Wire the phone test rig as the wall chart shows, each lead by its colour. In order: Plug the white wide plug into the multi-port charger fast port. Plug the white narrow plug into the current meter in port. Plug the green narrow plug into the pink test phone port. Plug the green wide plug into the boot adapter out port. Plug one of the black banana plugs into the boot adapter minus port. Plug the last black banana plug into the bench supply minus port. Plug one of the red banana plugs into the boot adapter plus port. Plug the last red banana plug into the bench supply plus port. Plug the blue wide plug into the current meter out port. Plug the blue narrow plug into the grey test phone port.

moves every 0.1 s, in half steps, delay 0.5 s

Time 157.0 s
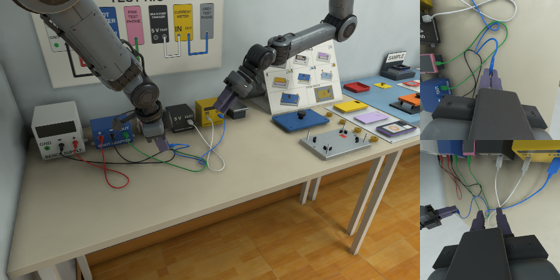C532 R507602463440571463543568560029e617543526 L474611429517591537506536407006e450500346

R491508475492490500500 L524500518507510502500
R496504493 L508500506
hold
hold
hold
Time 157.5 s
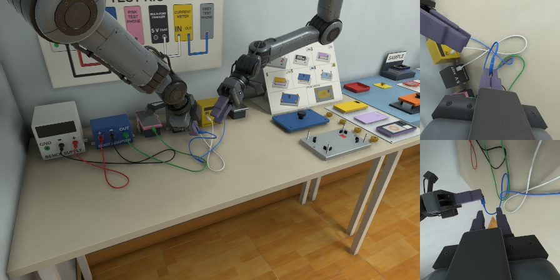C532 R504603449452557433528582550029e603547525 L491609443526584548480553418006e452509350

R493508491
R488516480
R485518475
R485518477
R489512484
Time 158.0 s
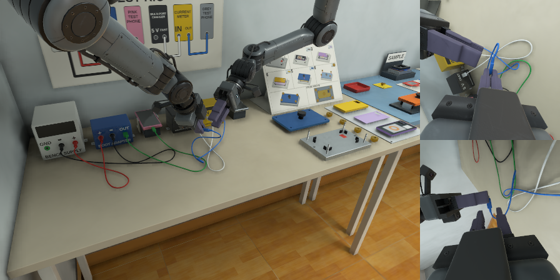C532 R503604447454555431527583549029e602547525 L493609445527583548477554419006e452510351

R493508489
hold
hold
R500500500498500501471
hold
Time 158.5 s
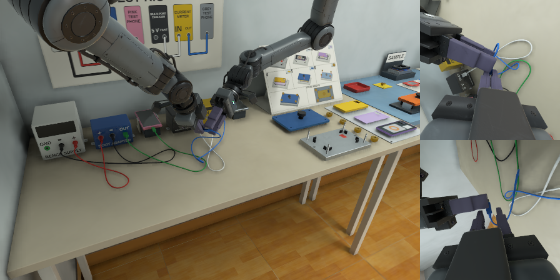C532 R500608441454555431527583549029e598549520 L493609445527583548477554419006e452510351

hold
hold
hold
hold
hold
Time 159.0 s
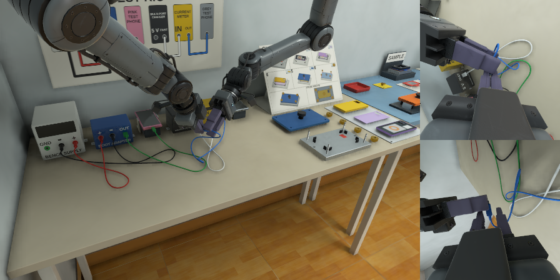C532 R499609440454555430526584548029e597550520 L493609445527583548477554419006e452510351

hold
hold
hold
L500500500502500499523
hold
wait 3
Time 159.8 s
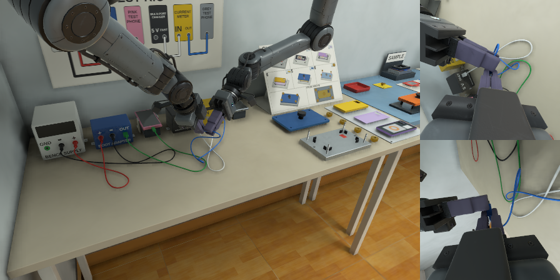C532 R499609440454555430526584548011e597550520 L493609445527583549477554419006e452510351

hold
L496488493
L488466480498500501500
L480452472495494497500
L474448474490484494500
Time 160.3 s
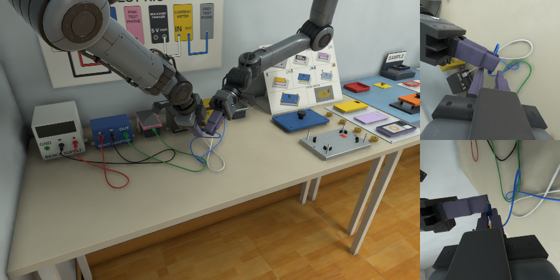C532 R499609440454555430527584548011e597550520 L493609445527583549477555420029e452510351

R512500513507504494500 L475460486485472490500
R537502536515510486500 L477480500480462487500
R561506556521516478500e552480529 L480496512477456485500e487506520
R573508571527520472500e557474534 L484502517477454485500
R575508577531524471500e560474529 L481504515477452485500
